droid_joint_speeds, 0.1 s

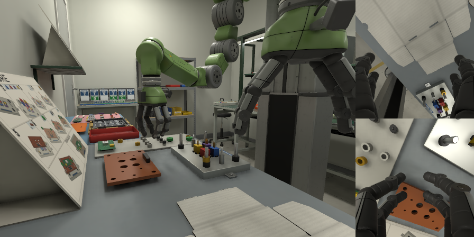R joints -23 7 28 74 126 140 30, 493 -24 83, 0 0 -100, -49 87 0, 29, tips 18 -22 147, 18 22 147, -18 22 147, -18 -22 146. L joints 32 -25 80 60 117 151 -129, 404 398 174, 0 0 -100, 83 -56 0, 126, tips 18 74 147, 18 -74 147, -18 -74 147, -18 74 147. Torso joints 768. Base. Camera 661 585 228, -38 -91 -16, -92 39 -1

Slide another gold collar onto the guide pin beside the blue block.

[0.56, 0.08, -0.09, -0.11, 0.17, -0.23, -0.39, 0.77, 0.000, 0.000, 0.000, 0.000, 0.000, 0.000, 0.000, 0.000, 0.000, 0.000, 0.000, 0.000, 0.00, 0.00, 0.00, 0.00, 0.00, 0.00, 0.00, 0.00, 0.000, 0.000, 0.000, 0.000, 0.000, 0.000, 0.000, 0.000, 0.000, 0.000, 0.000, 0.000, 0.000, 0.000, 0.000, 0.00]
